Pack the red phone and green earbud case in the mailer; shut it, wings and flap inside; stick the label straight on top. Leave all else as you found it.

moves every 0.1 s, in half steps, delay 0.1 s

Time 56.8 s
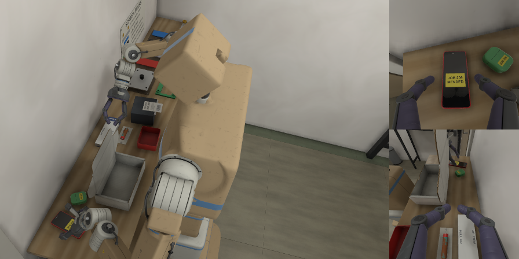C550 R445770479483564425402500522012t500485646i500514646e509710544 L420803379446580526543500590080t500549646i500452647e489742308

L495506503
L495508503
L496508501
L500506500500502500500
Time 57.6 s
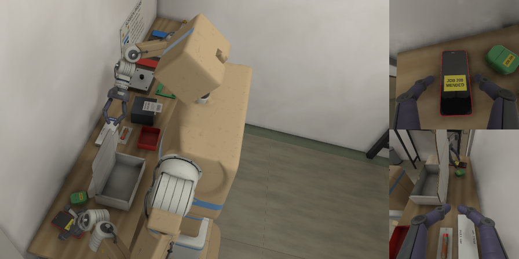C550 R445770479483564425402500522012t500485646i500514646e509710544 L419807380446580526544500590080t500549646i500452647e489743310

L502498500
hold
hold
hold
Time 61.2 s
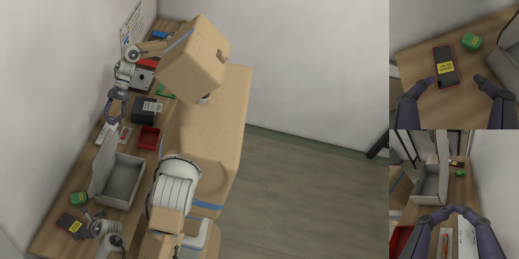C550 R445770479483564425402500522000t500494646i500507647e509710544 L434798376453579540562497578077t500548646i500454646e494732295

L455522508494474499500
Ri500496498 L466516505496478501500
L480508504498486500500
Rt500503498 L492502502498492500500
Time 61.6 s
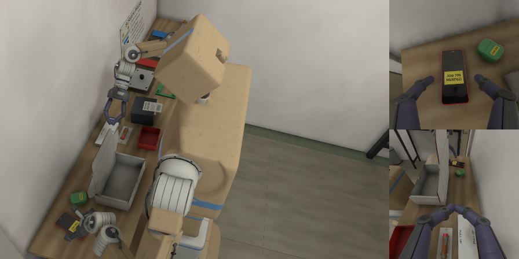C550 R445770479483564425402500522000t500494646i500507647e509710544 L425803378448580529548499588079t500548646i500452646e493740304

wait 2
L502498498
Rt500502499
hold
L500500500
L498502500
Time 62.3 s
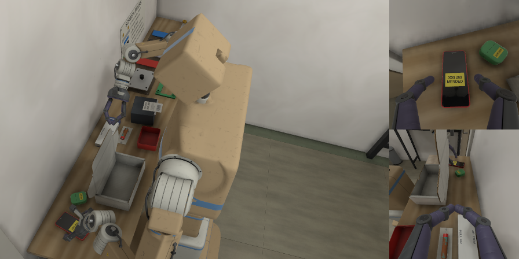C550 R445770479483564425402500522000t500494645i500507646e509710544 L424803378447580527546500589079t500548646i500452646e493741306

L498504502
L497506503
L497506503
L496508501
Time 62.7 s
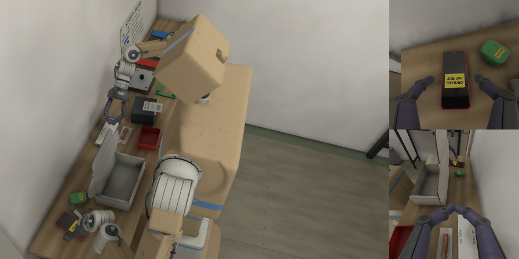C550 R445770479483564425402500522000t500494645i500507646e509710544 L424804378447580527546500589079t500548646i500452646e492742307

L498508500500502500500
L498506500
L500506500
Ri500497499 L502508500
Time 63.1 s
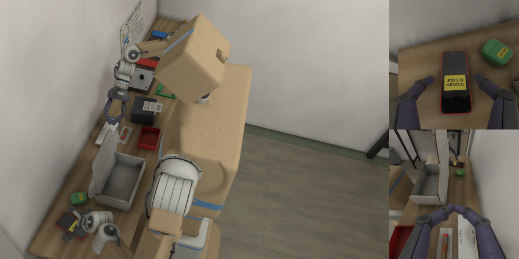C550 R445770479483564425402500522000t500494645i500507646e509710544 L423806379447580528547500588079t500548646i500452646e492742308

L502508500
L502508500
L502498500
hold
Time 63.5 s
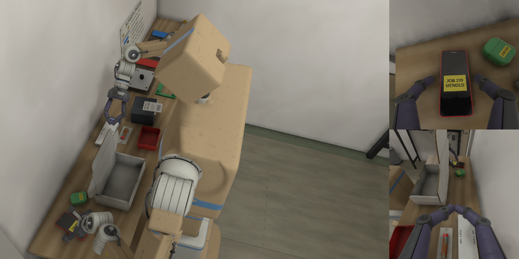C550 R445770479483564425402500522000t500494645i500507646e509710544 L422808379447580528547500588080t500548646i500452646e492743309

hold
hold
hold
hold
Lt500497501i500502501
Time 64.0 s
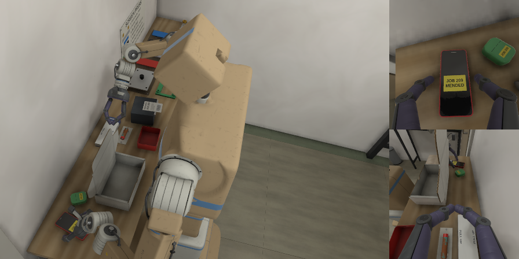C550 R445770479483564425402500522000t500494645i500507646e509710544 L423808379447580528547500588080t500548646i500452646e492743309

Lt500486500i500513500
Lt500487500
Lt500489500i500512500
Lt500500499i500501500
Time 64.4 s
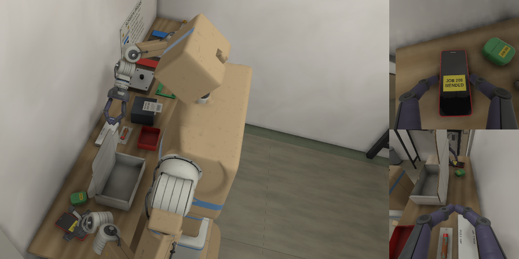C550 R445770479483564425402500522000t500494645i500507646e509710544 L423807379447580528547500588059t500537646i500462646e492743309

Lt500493499i500511499
Lt500486497i500520496
Lt500483496i500525494
hold
Lt500482496i500526494
hold
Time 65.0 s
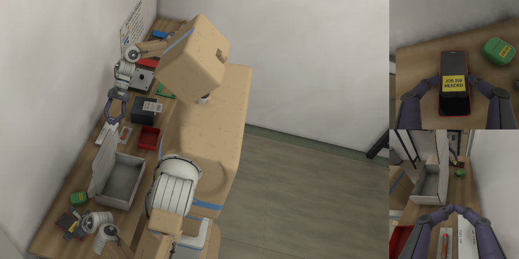C550 R445770479483564425402500522000t500494645i500507646e509710544 L423807379447580528547500588054t500534645i500464646e492743309

hold
L502496500
L502492500
L502486498
L502480498
L507476496500502502500
L515472495500506502500
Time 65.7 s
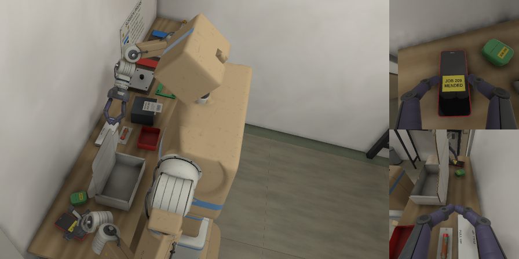C550 R445770479483564425402500522000t500494645i500507646e509710544 L423806379447580528547500588054t500534645i500464646e492742308

L526472490502512500500
L538472487502518500500
L552468484502526500500
L564462484502532500500
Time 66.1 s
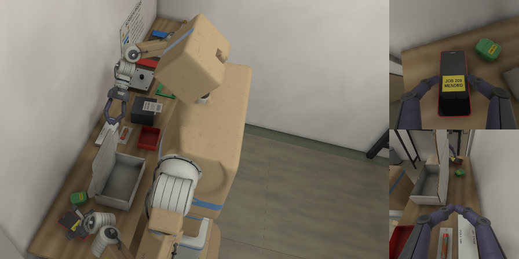C550 R445770479483564425402500522000t500494645i500507646e509710544 L427801377450580532553500585054t500534645i500464646e494739302

L571460486502534500500
L574460494502534500500
L573460506502534500500
L571462517502534500500e488462474
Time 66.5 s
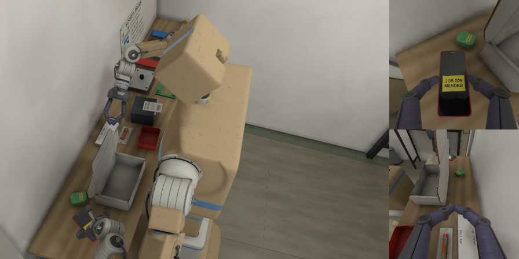C550 R445770479483564425402500522000t500494645i500507646e509710544 L441793375458580544571499570054t500534645i500464646e496728291

L565466535500534500500
L561468552500534500500
L549476571500532500500
L535484582500530500500
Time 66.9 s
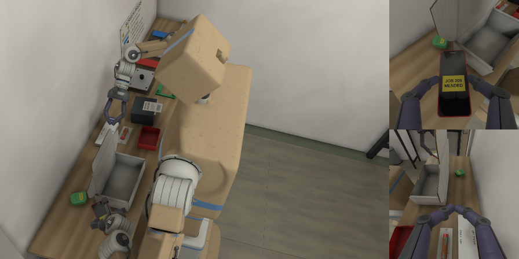C550 R445770479483564425402500522000t500494645i500507646e509710544 L455786381470580553586499551054t500534645i500464646e493725289

L523492595500528500500
L513498602500526500500
L503502604500524500500
L496504603500524500500
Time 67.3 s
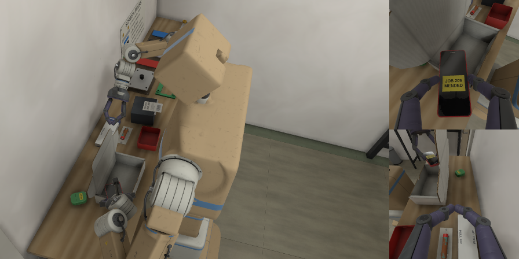C550 R445770479483564425402500522000t500494645i500507646e509710544 L460785400481580557594499533054t500534645i500464646e483736304

L491508598500522500500
L490508590498520500500
L491506570498516502500
L494502546500510502500
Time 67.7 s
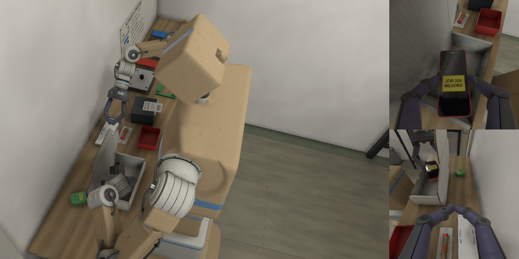C550 R445770479483564425402500522000t500494645i500507646e509710544 L459787421490580559598500518054t500534645i500464646e473742325

L498500519
hold
L503498495500500500500
hold
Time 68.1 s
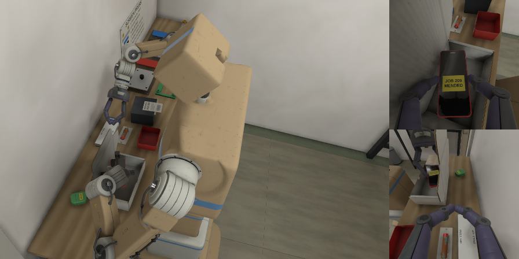C550 R445770479483564425402500522000t500494645i500507646e509710544 L458787428492580559599500513054t500534645i500464646e471743332

hold
hold
hold
L501496496
hold
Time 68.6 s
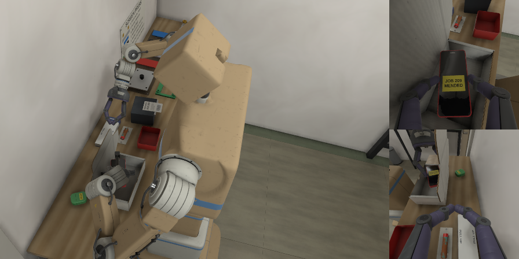C550 R445770479483564425402500522000t500494645i500507646e509710544 L458787427492580559599500513054t500534645i500464646e470743332

Rt500502499
hold
hold
L502522498
L502546498500502498500
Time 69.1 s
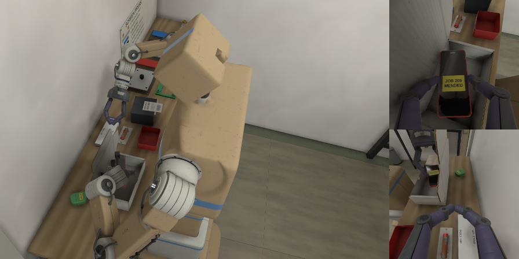C550 R445770479483564425402500522000t500494645i500507646e509710544 L458788427492580559599500513054t500534645i500464646e470743331

L501556496
L502556498
L502554498
L501548496
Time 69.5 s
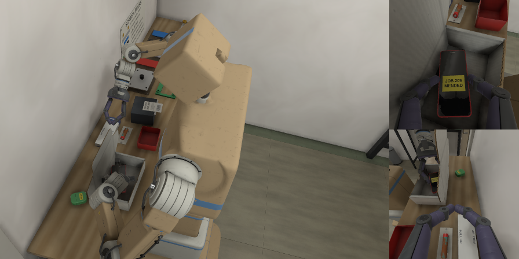C550 R445770479483564425402500522000t500494645i500507646e509710544 L458800427493580559599499512054t500534645i500464646e475745330

L501534496
L502520498t500487498i500520496
L502508498t500496499i500507499
Lt500501500i500499500
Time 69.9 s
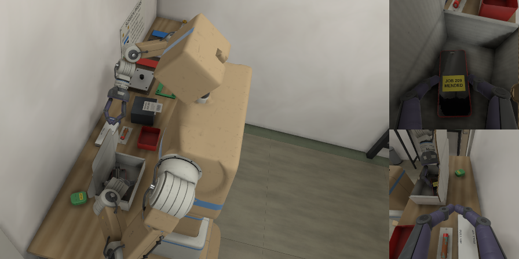C550 R445770479483564425402500522000t500494645i500507646e509710544 L458807427493580559599499512054t500535646i500464646e478747330

Lt500503500i500497500
Li500497500
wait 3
L502490498
L502478498i500498501
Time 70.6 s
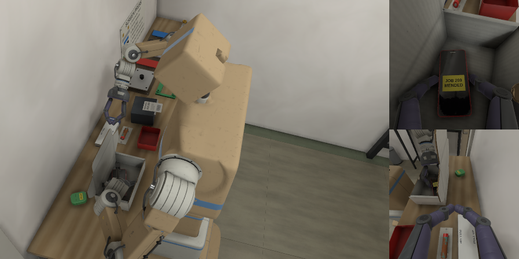C550 R445770479483564425402500522000t500494645i500507646e509710544 L458807427493580559599500512060t500538646i500461646e478747330

L502464500t500501500i500500501
L502456500i500501500e482490500
L502446498t500501500e476488501
L502438491502500502500t500507500i500495500e475486497
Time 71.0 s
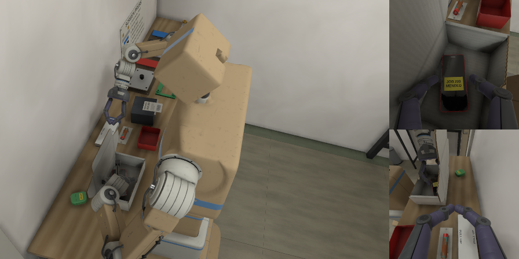C550 R445770479483564425402500522000t500494645i500507646e509710544 L458799427493580559599500513061t500538646i500461647e477746330

L509442459506502501500i500494500
L517450420511504502500
L518462396515504501500
L510468387515504501500
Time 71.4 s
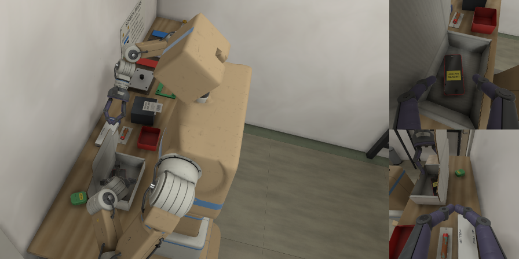C550 R445770479483564425402500521000t500494645i500507646e509710544 L460788417493577563599500511072t500545646i500456647e475742321

Rt500503499 L492482389515504501500
L474496393517504502500
L453514408515504503500
L432528423513504503500
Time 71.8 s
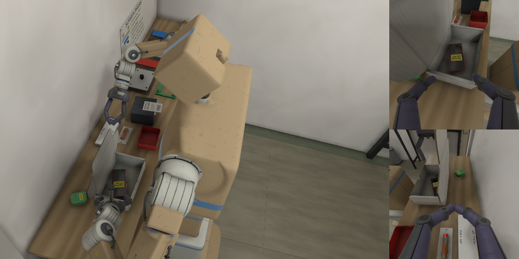C550 R445770479483564425402500522000t500494646i500507646e509710544 L457786395494570571600500509073t500545646i500455647e484730297

L413540452513504501500
L405544480511502502500
L403540516508502500500
L408534539506502501500
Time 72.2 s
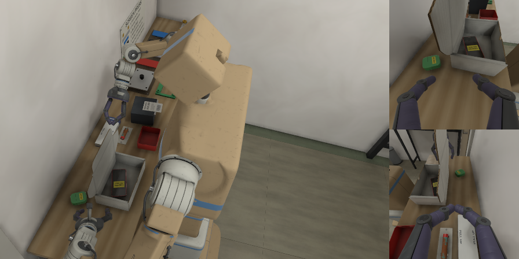C550 R445770479483564425402500522000t500494646i500507646e509710544 L439794387495564577600500507073t500545646i500455647e481728296

L422522554506500501500
L440512554504500501500
L461504544502500502500
L478500530
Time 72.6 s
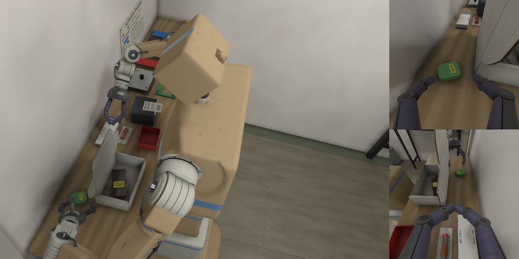C550 R445770479483564425402500522000t500494646i500507646e509710544 L424798398496560580600500505073t500545646i500455647e470734311

Rt500502499 L493498514
hold
hold
hold
L499512506
